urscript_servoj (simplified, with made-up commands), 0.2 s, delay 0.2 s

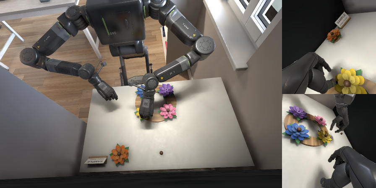R joints 72 54 -96 129 -137 49 -140, 351 -103 106, 0 0 -100, 66 75 0, 32, tips 15 14 124, 15 79 125, 7 43 74, -10 40 66, -22 39 59. L joints 69 40 -89 107 38 -60 60, 484 97 90, 0 0 -100, -94 33 0, 11, tips 15 -28 124, 16 -66 125, 7 -43 69, -10 -41 62, -22 -40 56. Torso joints 313. Base. Camera 786 154 868, -49 -8 -87, 4 99 -12
right: servoj([1.2484, 0.9472, -1.6832, 2.2581, -2.3859, 0.8607, -2.4474])
right: rq_move(170)
right: set_thumb([0.015, 0.014, 0.124])
right: set_index([0.015, 0.079, 0.125])
right: set_middle([0.007, 0.043, 0.074])
right: set_ring([-0.010, 0.040, 0.066])
right: set_little([-0.022, 0.039, 0.059])
left: servoj([1.2125, 0.6955, -1.5579, 1.8675, 0.6693, -1.0491, 1.0397])
left: rq_move(225)
left: set_thumb([0.015, -0.028, 0.124])
left: set_index([0.016, -0.066, 0.125])
left: set_middle([0.007, -0.043, 0.069])
left: set_ring([-0.010, -0.041, 0.062])
left: set_little([-0.022, -0.040, 0.056])
set_torso([0.313])
set_base([0.000, 0.000, 0.0000])

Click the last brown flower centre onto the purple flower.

right: servoj([1.2492, 0.9475, -1.6830, 2.2587, -2.3851, 0.8610, -2.4475])
right: set_thumb([0.015, 0.015, 0.124])
right: set_middle([0.007, 0.044, 0.074])
right: set_little([-0.021, 0.039, 0.058])
left: servoj([1.2881, 0.6030, -1.5492, 1.4347, 0.9375, -0.8487, 0.6955])
left: rq_move(210)
left: set_thumb([0.015, -0.024, 0.124])
left: set_index([0.015, -0.069, 0.125])
left: set_middle([0.007, -0.043, 0.073])
left: set_ring([-0.010, -0.041, 0.065])
left: set_little([-0.021, -0.040, 0.058])
set_base([0.000, 0.000, 0.0001])
